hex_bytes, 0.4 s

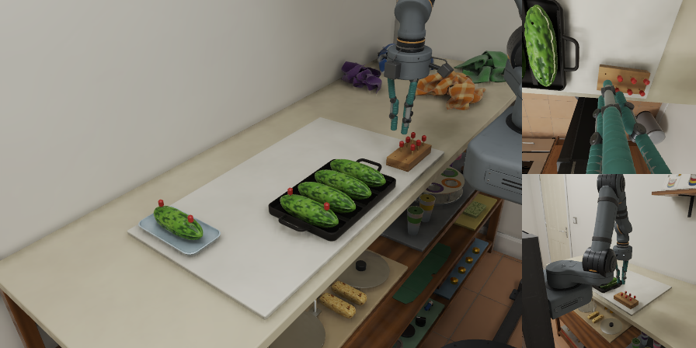R 325 546 1133, -1 100 0, -17 0 99, 21. Base. Camera 671, -3 51 86, 100 6 0

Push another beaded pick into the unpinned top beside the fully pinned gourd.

48D9838D980A8025ECD65800800800
